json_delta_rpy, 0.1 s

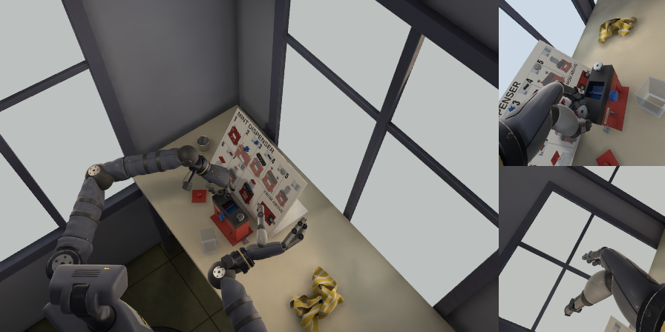R 544 -203 553, 89 39 23, 40 -92 0, 96, tips 15 -12 123, 21 106 124, 4 106 125, -13 107 122, -28 104 102. L 623 134 171, -1 1 -100, -55 83 1, 31, tips 14 -24 124, 24 -70 125, 6 -70 125, -10 -41 61, -21 -39 54. Base. Camera 68 -523 1686, 40 36 -84, 67 -74 0

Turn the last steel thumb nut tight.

{"left": {"rotation": {"roll": 0.0, "pitch": 0.1, "yaw": 9.5}}}
